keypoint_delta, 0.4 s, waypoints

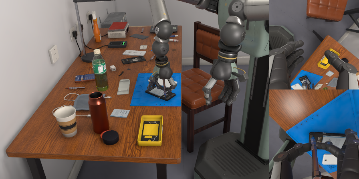R 90 711 1220, 6 99 9, -82 0 58, 5, tips 0 -13 129, 23 81 144, 0 10 131, -23 81 144. L 245 554 862, -16 98 -8, -90 -18 -40, 52, tips 0 36 145, 23 -34 146, 0 -34 146, -23 -34 146. Base. Camera 770, -4 49 87, 100 8 0

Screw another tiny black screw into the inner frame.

R498503511492499474531499485t500522483i500501500m500467467r500501500 L500500500504500502496499498t500500500i500500500m500500500r500500500 B500500500
